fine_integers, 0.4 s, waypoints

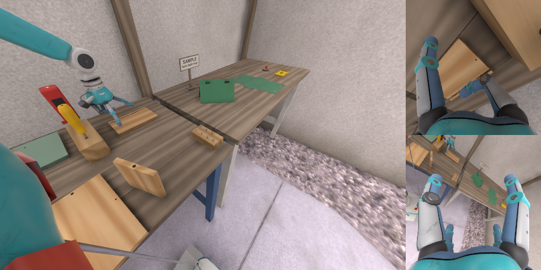R 397 -327 1435, 27 85 -46, 94 -34 -6, 126, tips 0 -73 123, 72 0 123, 0 72 123, -72 0 123. L 310 634 919, 0 1 -100, -99 11 0, 64, tips 0 -21 91, 78 0 121, 0 -98 107, -78 0 121. Base. Head 35 42. Camera 144 48 1243, 61 43 -67, 57 -82 0
39730,-32673,143488,-18573,-12527,-10773,12610,0,-7260,12320,7237,0,12328,0,7238,12328,-7242,0,12326,30988,63429,91924,-20886,23395,55,6412,0,-2054,9127,7830,0,12076,0,-9806,10657,-7773,0,12097,0,0,0,6118,7369

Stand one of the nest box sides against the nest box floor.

39746,-32675,143483,-18572,-12530,-10779,12610,0,-7253,12323,7235,0,12329,0,7235,12329,-7235,0,12329,31059,63434,90462,-20836,23440,58,6185,0,-2334,8471,7763,0,12019,0,-9758,10694,-7809,0,12080,4,0,-2,6103,7371
